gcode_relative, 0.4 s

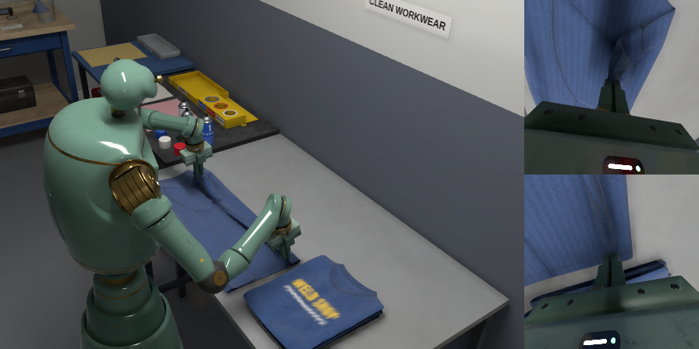R 508 -215 45, 19 4 -98, 96 21 19, 3. L 358 266 87, 9 2 -100, 97 21 9, 3. Base. Camera -56 -1380 1194, 32 78 -55, 93 -36 3

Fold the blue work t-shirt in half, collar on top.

T1 G91 G1 X-5.3 Y-0.5 Z-8.5 A0.2 B-0.8 C0.0 S3.4
T2 G91 G1 X-21.0 Y-4.5 Z-26.9 A0.1 B0.5 C0.0 S0.0
